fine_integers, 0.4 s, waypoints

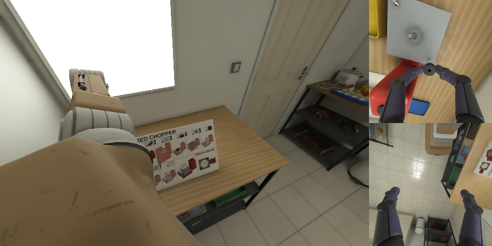R 410 -137 560, 0 0 -100, 0 100 0, 126, tips 0 -74 146, 0 74 147. L -8 747 100, 0 0 -100, -10 99 -1, 18, tips 0 16 146, 0 -19 146. Base. Head 57 40. Camera 59 76 721, 41 64 -65, 84 -54 0
40967,-13729,55984,0,-31387,42,12610,0,-7439,14612,0,7363,14674,-786,74744,10021,-1648,31332,-79,1849,0,1581,14574,0,-1928,14628,0,0,0,10008,7011

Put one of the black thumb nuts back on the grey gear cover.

40976,-13732,55986,-1,-31380,35,12610,0,-7436,14613,0,7360,14675,-761,74701,8976,-1653,31333,-47,394,0,367,14025,0,28,13856,-12,3,0,10002,7009
